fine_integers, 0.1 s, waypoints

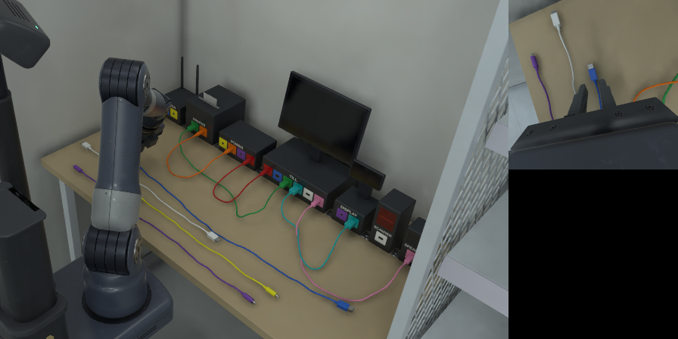R 410 338 864, 1 42 -91, 100 -2 0, 24. Base. Camera -528 -834 1969, 62 48 -61, 66 -75 8
40984,33849,86388,-20093,-19642,-4398,2449,0,0,0

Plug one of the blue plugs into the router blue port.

41030,33975,86045,-20123,-19591,-4416,2449,1,-1,-4
